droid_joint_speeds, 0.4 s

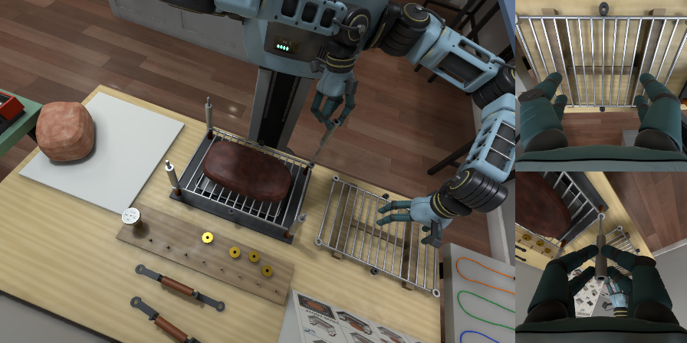R joints 119 3 -93 121 95 -71 -8, 276 105 265, 27 21 -94, -62 79 0, 2, tips 19 -11 129, 19 8 128, -19 15 131, -19 -15 131. L joints 82 69 -90 99 -94 83 -75, 473 358 136, 1 0 -100, -25 -97 0, 105, tips 18 61 131, 19 -61 131, -19 -61 131, -19 61 131. Torso joints 702. Base. Camera 741 -85 744, -50 5 -87, -13 98 13

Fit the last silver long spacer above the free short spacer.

[-0.22, -0.19, -0.44, 0.03, -0.51, 0.26, 0.30, 0.98, 0.000, 0.000, 0.000, 0.000, 0.000, 0.000, 0.000, 0.000, 0.000, 0.000, 0.000, 0.000, 0.00, 0.00, 0.00, 0.00, 0.00, -0.01, 0.00, 0.06, 0.000, 0.000, 0.000, 0.000, 0.000, 0.000, 0.000, 0.000, 0.000, 0.000, 0.000, 0.000, 0.003, 0.000, 0.000, 0.000]
